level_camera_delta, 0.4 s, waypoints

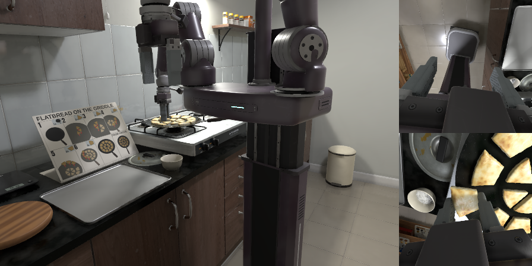R -181 272 1317, 0 100 -9, 13 9 99, 42. L -91 39 632, 0 100 0, -68 0 74, 94. Base. Camera 464, -1 26 97, 100 4 0

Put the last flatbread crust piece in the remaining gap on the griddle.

R531500536496486501496 L500500500
